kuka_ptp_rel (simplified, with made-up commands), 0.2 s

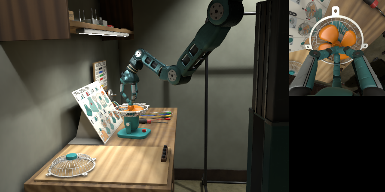R joints 50 37 78 26 -85 142, 463 -376 190, 0 1 -100, -99 11 1, 9, tips 0 -13 152, 11 6 152, -11 7 152. Torso joints 817. Base. Camera 383 1102 495, 1 -98 -19, -100 0 -3

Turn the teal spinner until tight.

PTP_REL {A1 -2.60, A2 -1.96, A3 4.40, A4 -13.72, A5 3.80, A6 21.06}
GRIP(8.9)
